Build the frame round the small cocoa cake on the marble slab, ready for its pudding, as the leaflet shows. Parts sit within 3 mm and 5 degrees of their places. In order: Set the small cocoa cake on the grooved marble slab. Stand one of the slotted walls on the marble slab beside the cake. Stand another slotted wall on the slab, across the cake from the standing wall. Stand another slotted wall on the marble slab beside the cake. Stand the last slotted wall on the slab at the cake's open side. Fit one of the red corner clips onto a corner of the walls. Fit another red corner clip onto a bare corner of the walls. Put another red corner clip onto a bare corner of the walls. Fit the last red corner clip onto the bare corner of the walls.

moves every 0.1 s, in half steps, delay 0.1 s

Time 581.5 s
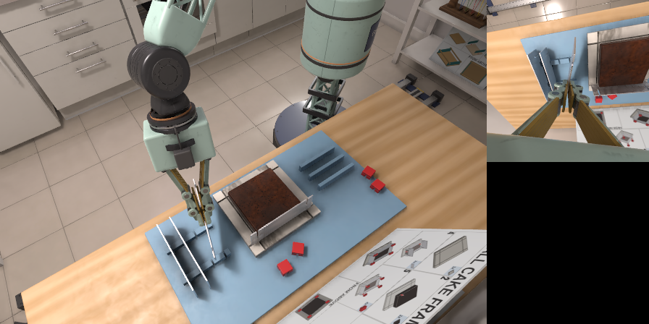C553 R470663336508595469596501527002e516514441

R518500525510532522500
R520500524506532523500
R520500524505530520500
R520500524501528517500
R521502526499526512500
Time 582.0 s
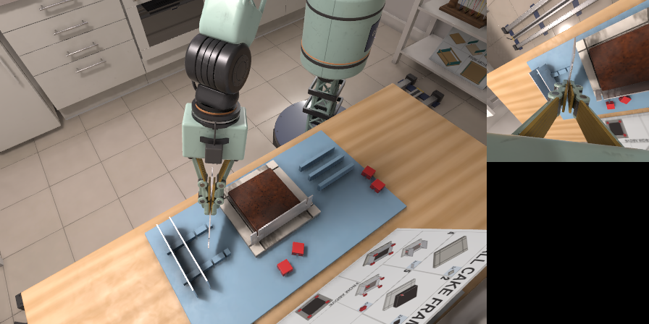C553 R475663343481595474598518496002e533502440

R521500526495526509500
R521502526494526507500
R520502524495526504500
R520500524497524503500
R521500526497524503500
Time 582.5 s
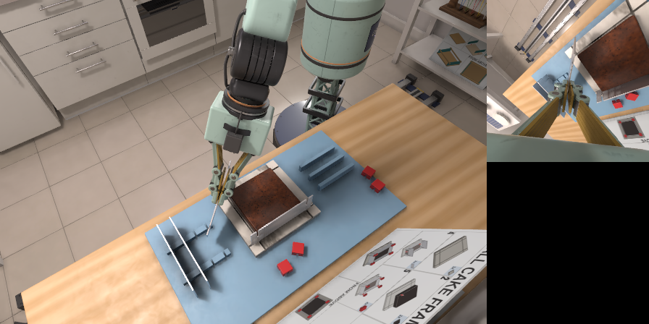C553 R480663350470592474593523472002e540496441

R521502526497526503500
R519502527498526505500
R519502527499524507500
R518500525497524508500
R519500527496524511500
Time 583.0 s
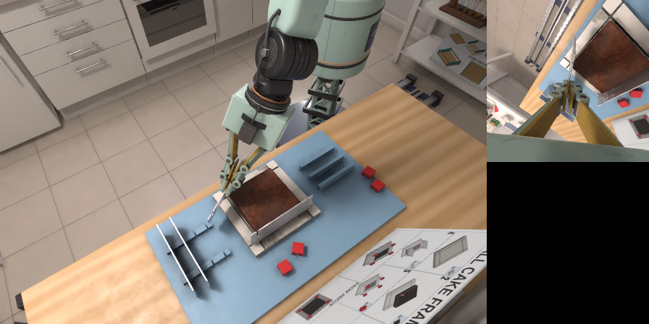C553 R485664356461589478585525453002e545494440

R519502527496524511500
R520502524492522510500
R519502527491522509500
R519502527487520506500
R518502525485518505500
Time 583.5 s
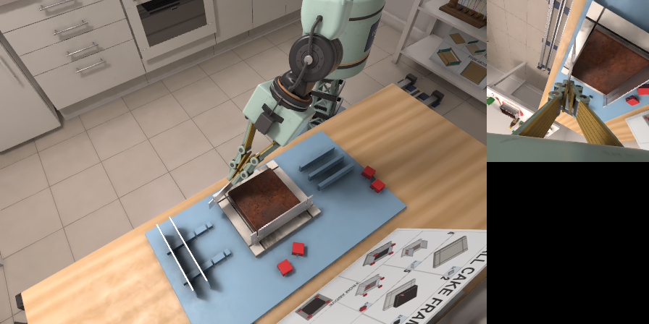C553 R490664364449583479570526433002e554492438

R518502525480518500500
R521500526480518496500
R519500527481516491500
R519504527479516488500
R515514524481514487500
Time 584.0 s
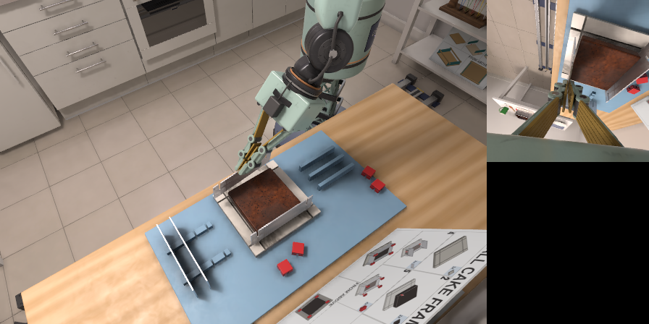C553 R495664370448581472560511421002e556489440

R512522517486512489500
R506532508494506492500
R502536504498502496500
R498524501
hold
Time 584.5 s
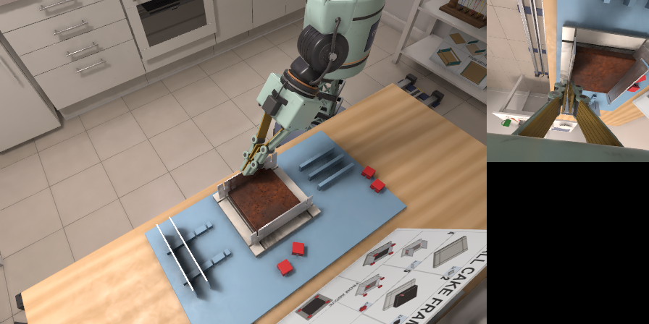C553 R496672373451581468555500416002e552492438

hold
hold
hold
hold
R502508499
R502516499
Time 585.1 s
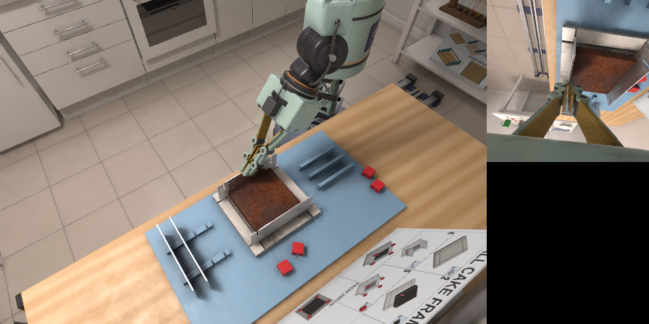C553 R496672373452582468555500416002e552493438

R502520499
R500516500
hold
hold
R500504500499500498510
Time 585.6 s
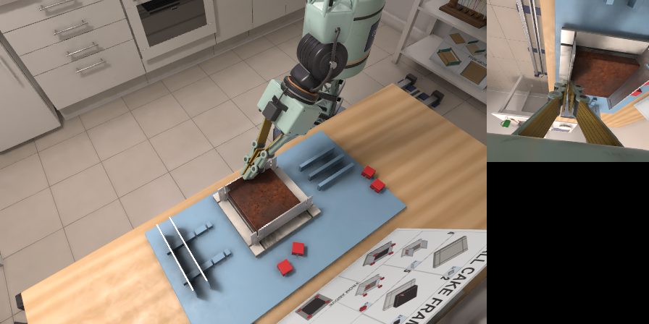C553 R497675373451581468555500416002e552495436

R500504500500500500503
hold
hold
hold
hold
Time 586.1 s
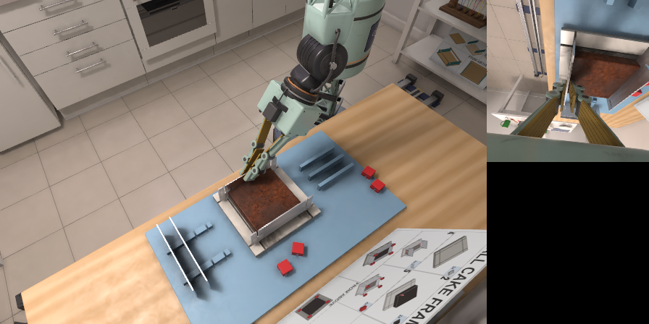C553 R497676373451581468555500416008e552495436

hold
hold
hold
R500480500500500500510
R499460498
R495442494500504500500
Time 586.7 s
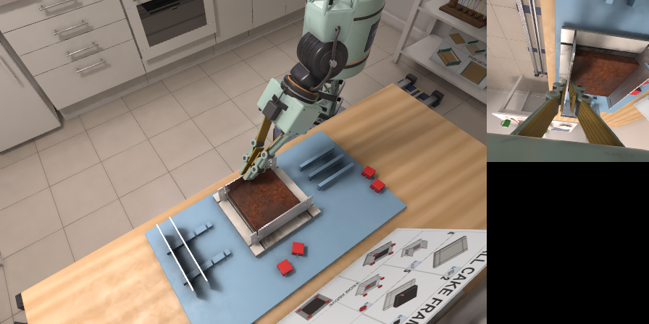C553 R497673373451581468555500416013e552494437

R486440484498512501500
R479456474497522499500
R474482468497532497500
R471502465495536494500
R473504464491536491500
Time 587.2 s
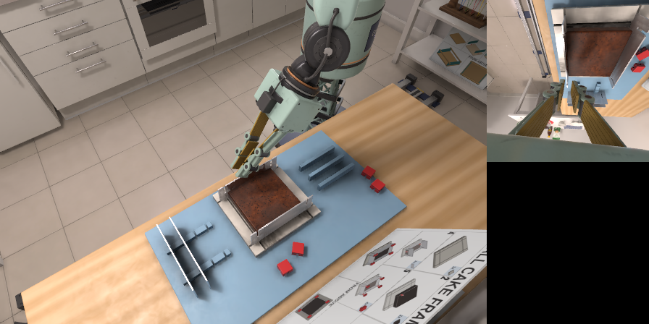C553 R492663367448582475538497408018e555489441

R472500467487534486500
R474504468485530482500
R473504470485526481500
R475502470482526480500
R475502470481526478500
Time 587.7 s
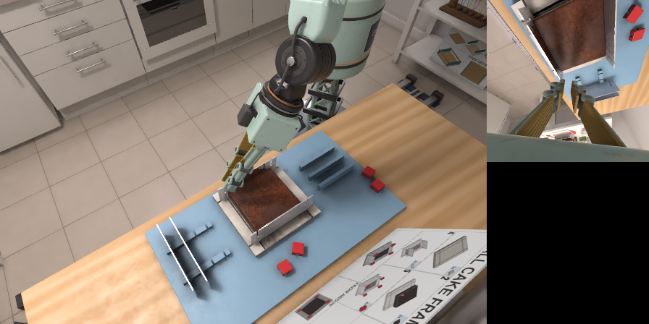C553 R484664357455588481505481402018e549495438

R475502470479524479500
R472502469479524479500
R472502469479524479500
R472504467482526480500
R472504467482528480500
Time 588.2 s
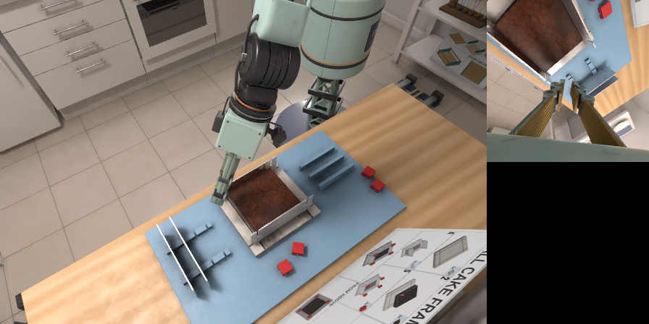C553 R477665348468592476475468409018e539499438

R472504467486528480500
R470504468488528479500
R473506466491528476500
R473504470492526473500
R476504471493522470500
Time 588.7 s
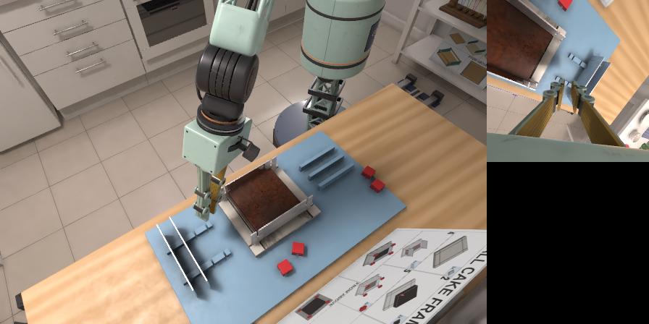C553 R471665340479595476447469421018e532505437

R478504471492518468500
R479506472491516467500
R479504474489514466500
R480504476486512465500
R481504478483512464500
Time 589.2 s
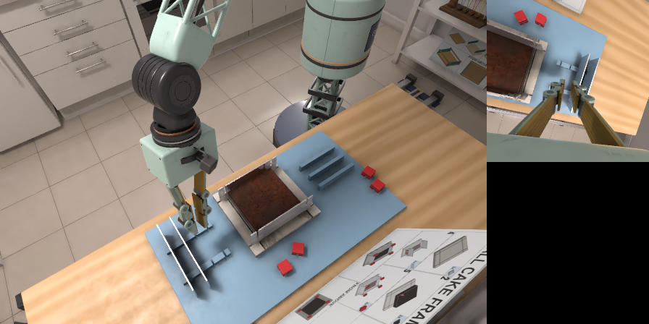C553 R465666332506596472426485434018e516520437

R480504476481510463500
R481504478477508464500
R481504478476508467500
R482506480475510470500
R484514485479508479500
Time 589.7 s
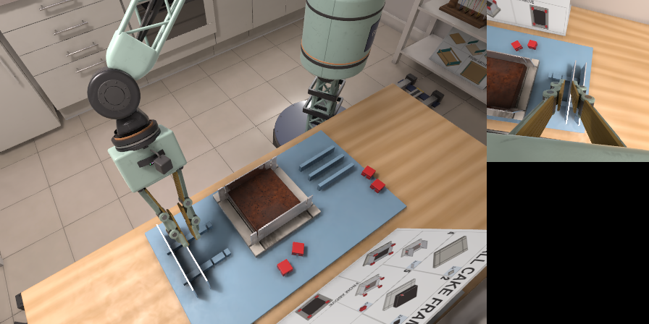C553 R460667325528586457419497442018e503532439

R490518492485506487500
R497514497492502493500
hold
R500500500
hold
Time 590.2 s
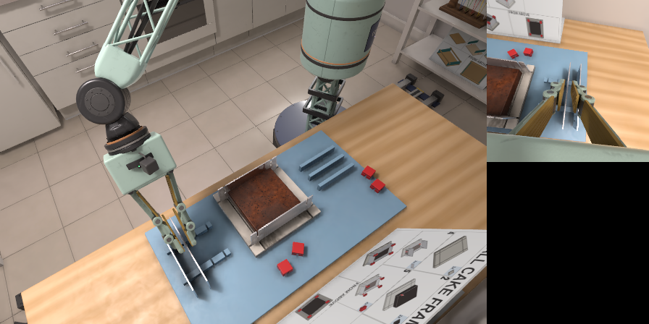C553 R458669324534580450417500445018e496539441

hold
hold
R502516499
R501534497
R501540497
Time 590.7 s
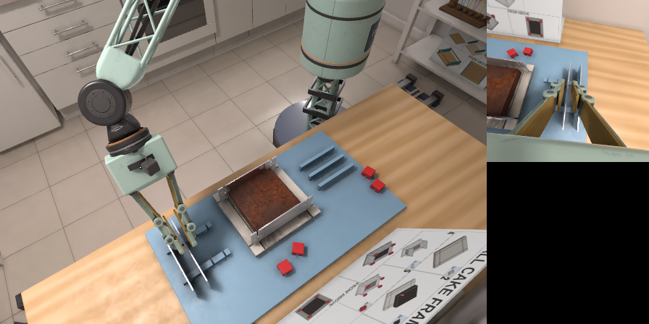C553 R458673323534580450417500445018e496541440

R499532498
R500516500
hold
hold
R500500500500500500482
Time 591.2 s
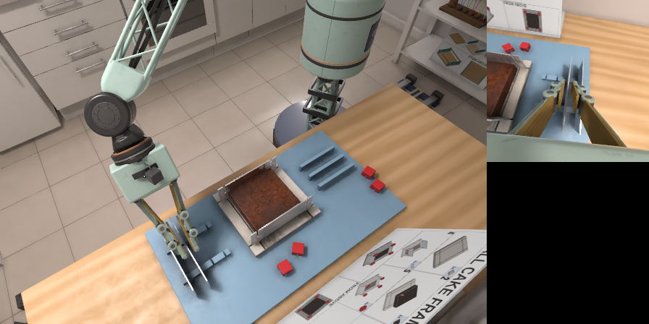C553 R458677323534579449417500445018e495544439

hold
hold
hold
hold
hold
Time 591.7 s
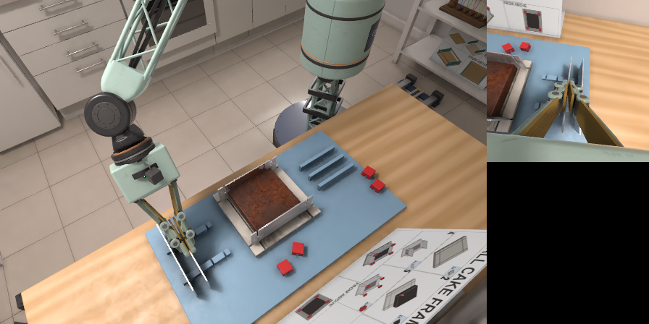C553 R458677323534579450417500445002e495545439

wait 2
R500482500
R500462500
R500434500
R503416503
R523416516
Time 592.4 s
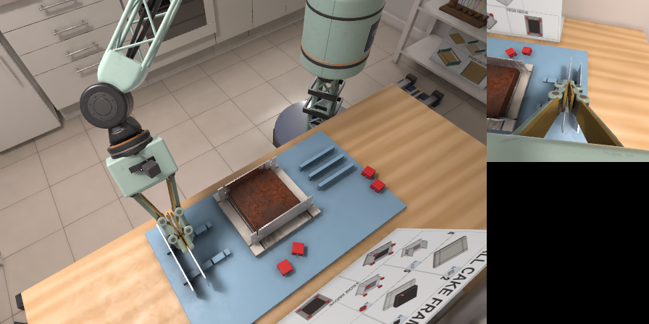C553 R458670323533579449416500445002e496539441

R542426529
R564458543
R580484556
R587498559
R585498560
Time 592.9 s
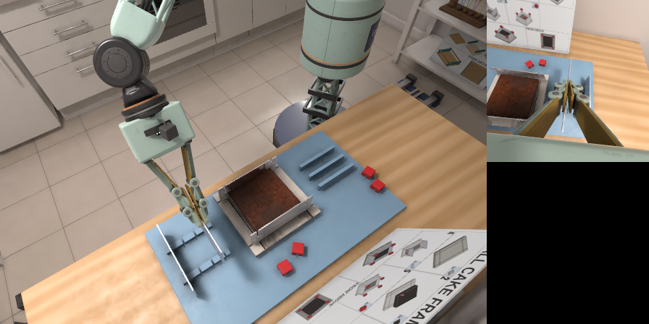C553 R471655332532579448416498446002e505516448

R585498560
R587500559
R588500559
R588500559
R587500559
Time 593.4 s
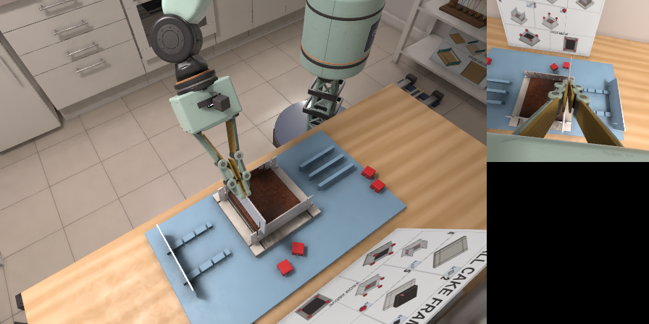C553 R494654349532579448416498446002e516499454

R587500559
R584500558
R579502552503498497500
R558510540
R537518523
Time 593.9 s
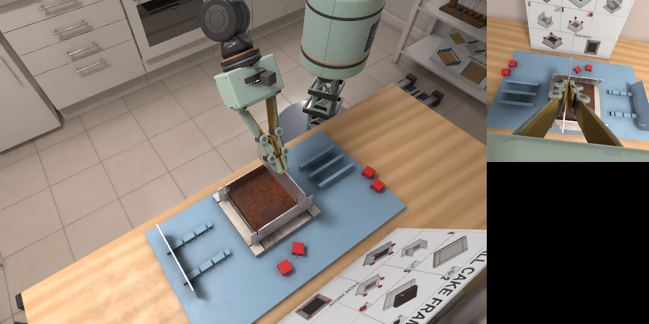C553 R516654365532579448416498446002e526487458

R518514510
R505506502
hold
hold
hold
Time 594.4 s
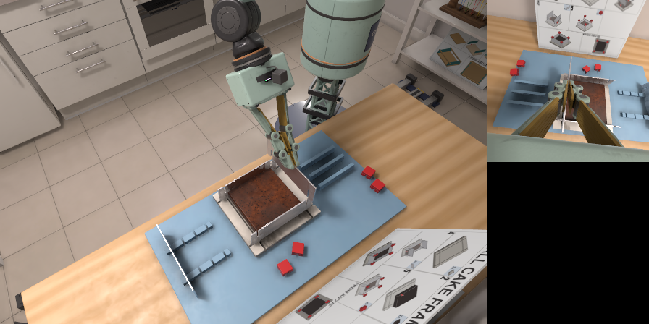C553 R521657368534579449416500445002e527487458

hold
R500520500
R501540502
R500554500
R501556502
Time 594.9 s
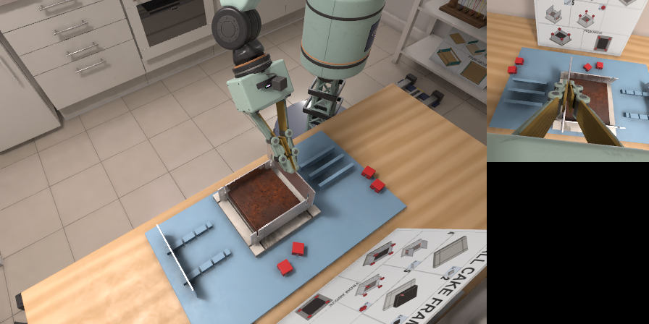C553 R522664368534579449416501445002e524492454

R500550500
R500542500
R499532503501500502500
R500524500
R500512500
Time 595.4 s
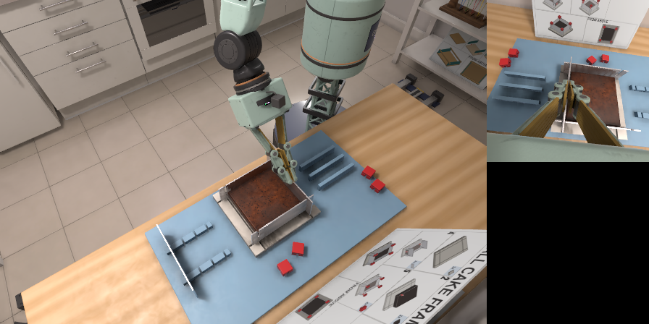C553 R522675368534579449417500445002e521500449

hold
hold
R500502500500500500510
R500502500500500500503
hold
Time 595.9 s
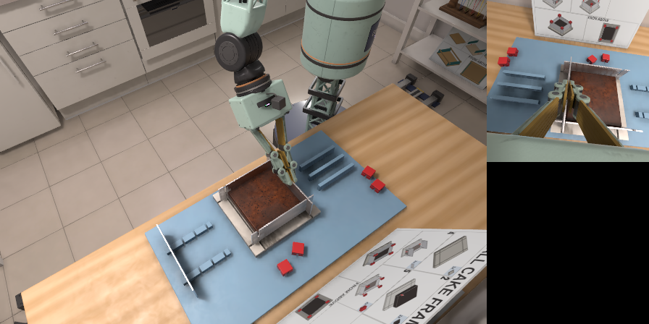C553 R522675368534579449417500445012e521500449

hold
hold
hold
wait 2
R500482500500500500510
R500460500
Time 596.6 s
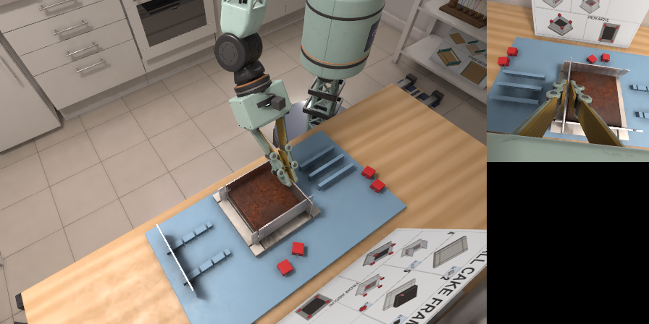C553 R522675368534579449416500445008e521499450

R495432498
R484420490
R455442470
R428476449
R413502439
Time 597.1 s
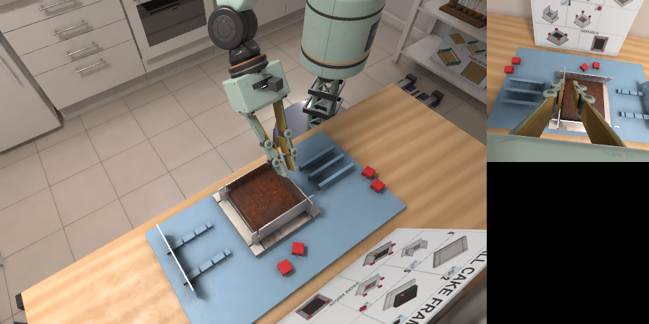C553 R515659364533580449416500445018e523492455

R411510440
R411512440
R412514437496502500500
R410512438
R408512439
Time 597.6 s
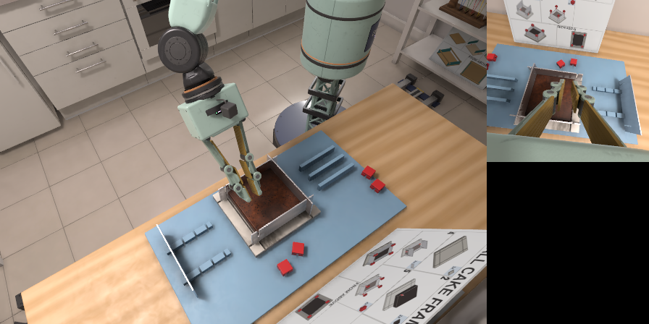C553 R494661349535580451417502444018e513505450

R412514437494504501500
R412512437
R410514438
R410512438
R413514439
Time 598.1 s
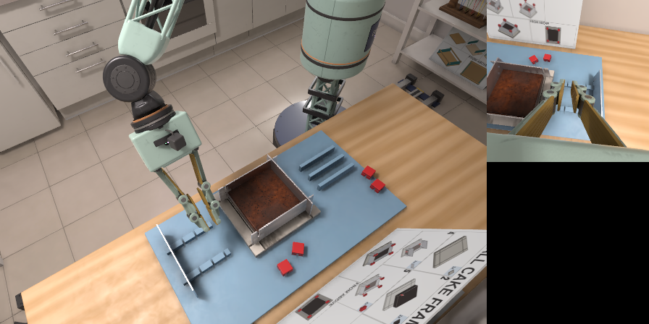C553 R467665330536579451417502444018e499530443

R420514440492502502500
R440520455
R463526471492504502500
R484516485
hold
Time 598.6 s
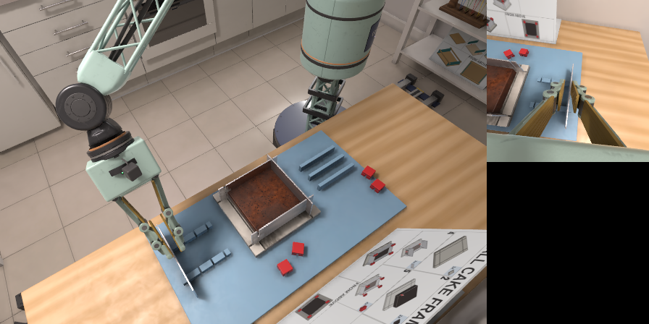C553 R452669319536579450417502444018e492550440

hold
R500502500
hold
hold
R497498499
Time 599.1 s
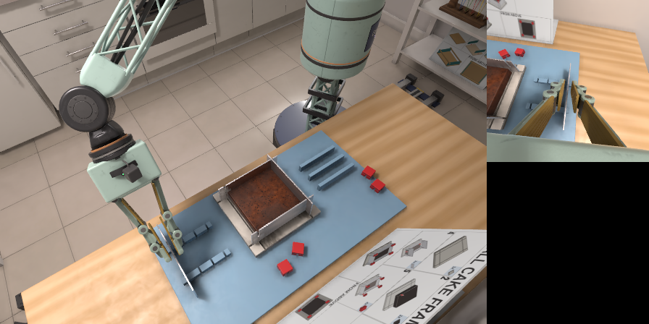C553 R451670319535578447416500445018e492548440

hold
hold
hold
R499518498
R500532496
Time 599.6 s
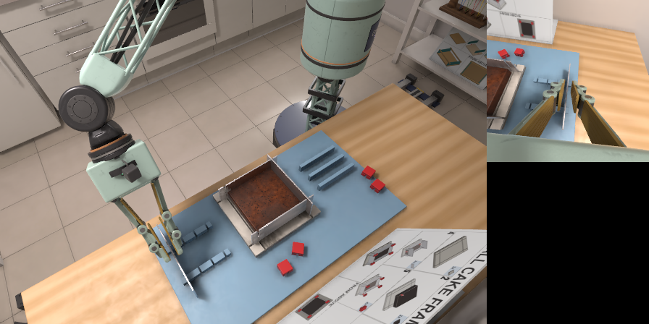C553 R451670319534578447416500445018e492549440

R501540497
R502532499
R500518500
hold
hold
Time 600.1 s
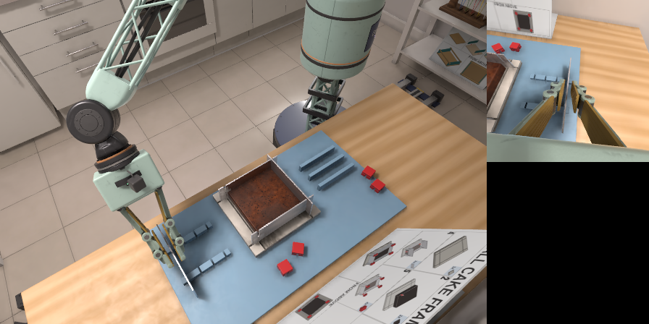C553 R451677318535578447416500445018e491554439

R498500501500500500482
hold
R500500500
hold
hold
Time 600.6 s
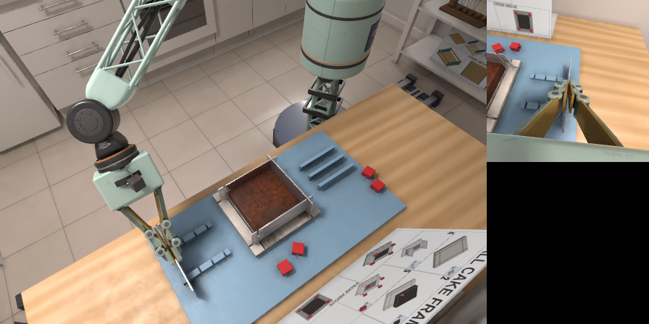C553 R451677318535578447416500445003e491554439

hold
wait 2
R500484500
R503468503
R518454516
R537452527
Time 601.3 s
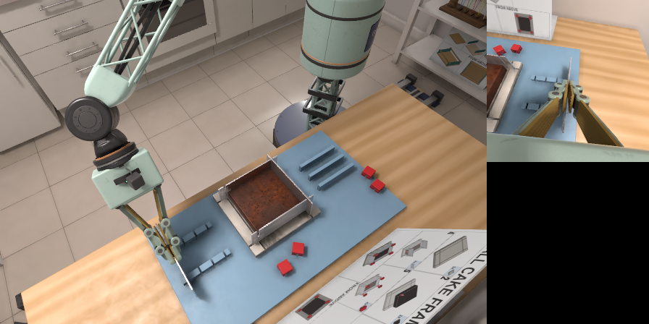C553 R451674318535577447416500445002e492552439

R556456540
R570464552
R576470555
R577470553
R576468551
